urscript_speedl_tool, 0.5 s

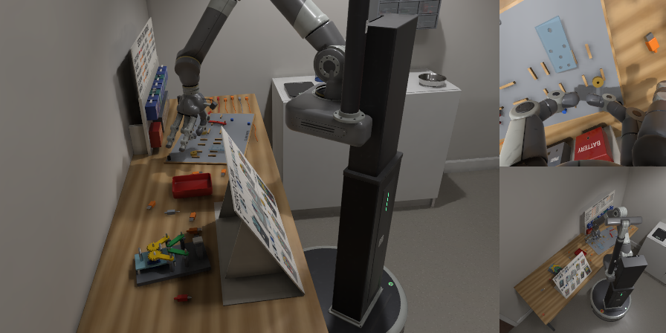R -227 675 1429, 0 100 1, -50 1 -87, 10, tips 0 -18 158, 30 125 157, 0 15 160, -30 124 157. Base. Camera 1611, -2 50 87, 100 4 0

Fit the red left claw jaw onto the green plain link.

speedl(in_tool([-0.124, -0.207, 0.016, 0.02, -0.01, -0.14]), a=5)
rq_move(238)
set_thumb([0.000, 0.000, 0.000])
set_index([0.000, 0.000, 0.000])
set_middle([0.000, 0.000, 0.000])
set_ring([0.000, 0.000, 0.000])
set_base([0.000, 0.000, 0.000])
